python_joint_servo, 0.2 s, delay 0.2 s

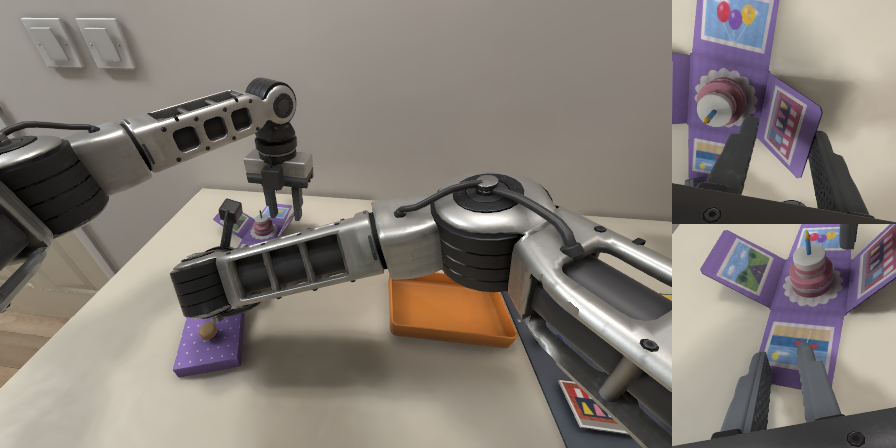R joints 87 -19 -109 77 -146 72 100, 476 215 16, 78 23 -58, 28 -96 0, 22. L joints 89 22 -83 62 86 -95 -146, 566 148 58, 0 0 -100, -10 -100 0, 40. Torso joints 313. Base. Head 5 38. Camera 126 7 379, 79 7 -61, 9 -100 0
right.servo_j([1.523, -0.337, -1.901, 1.340, -2.546, 1.251, 1.742])
right.gripper.move(0.022)
left.servo_j([1.547, 0.388, -1.447, 1.088, 1.497, -1.662, -2.546])
left.gripper.move(0.040)
torso.move(0.313)
base.move(0.000, 0.000, 0.000)
head.move(0.089, 0.662)

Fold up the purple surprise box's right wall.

right.servo_j([1.520, -0.336, -1.901, 1.335, -2.538, 1.245, 1.736])
left.servo_j([1.557, 0.470, -1.429, 1.087, 1.495, -1.686, -2.630])
left.gripper.move(0.094)
